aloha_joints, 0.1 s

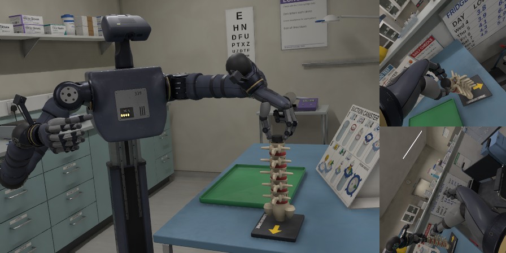R joints 16 41 2 115 -105 33 -101, 577 -237 353, 36 92 17, 93 -35 -9, 96, tips 15 -12 123, 21 106 124, 4 106 125, -13 107 122, -28 104 102. L joints 88 34 -73 78 47 -101 79, 673 268 267, 1 0 -100, -70 -71 0, 28, tips 15 -25 125, 24 -68 125, 6 -68 126, -10 -40 66, -21 -39 59. Torso joints 741. Camera 1570 -344 492, -92 36 -17, 38 92 -7
[1.543, 0.591, -1.271, 1.354, 0.822, -1.763, 1.380, 0.29, 0.015, -0.025, 0.125, 0.024, -0.068, 0.125, 0.006, -0.068, 0.126, -0.010, -0.040, 0.066, -0.021, -0.039, 0.059, 0.271, 0.713, 0.042, 2.010, -1.830, 0.575, -1.759, 1.00, 0.015, -0.012, 0.123, 0.021, 0.106, 0.124, 0.004, 0.106, 0.125, -0.013, 0.107, 0.122, -0.028, 0.104, 0.102, 0.741]

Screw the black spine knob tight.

[1.551, 0.515, -1.276, 1.258, 0.787, -1.879, 1.524, 0.24, 0.015, -0.028, 0.124, 0.023, -0.068, 0.125, 0.006, -0.067, 0.126, -0.010, -0.040, 0.066, -0.021, -0.039, 0.059, 0.272, 0.712, 0.041, 2.013, -1.835, 0.577, -1.755, 1.00, 0.015, -0.012, 0.123, 0.021, 0.106, 0.124, 0.004, 0.106, 0.125, -0.013, 0.107, 0.122, -0.028, 0.104, 0.102, 0.741]
